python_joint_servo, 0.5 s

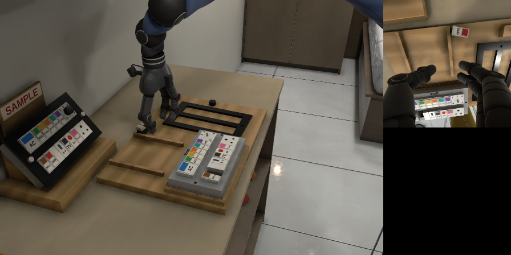R joints 126 11 -129 84 -67 38 -93, 856 -49 112, -2 -5 -100, -34 -94 6, 50, tips 0 -37 177, 15 36 178, -15 35 178. Torso joints 466. Base. Camera 587 876 697, 16 -83 -54, -98 -18 -1
arm.servo_j([2.203, 0.190, -2.249, 1.464, -1.171, 0.666, -1.622])
arm.gripper.move(0.050)
arm.move_thumb(0.000, -0.037, 0.177)
arm.move_index(0.015, 0.036, 0.178)
arm.move_middle(-0.015, 0.035, 0.178)
torso.move(0.466)
base.move(0.000, 0.000, 0.000)

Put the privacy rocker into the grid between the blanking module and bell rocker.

arm.servo_j([2.153, 0.207, -2.312, 1.289, -1.172, 0.699, -1.729])
arm.gripper.move(0.051)
arm.move_thumb(0.000, -0.038, 0.177)
arm.move_index(0.015, 0.035, 0.178)
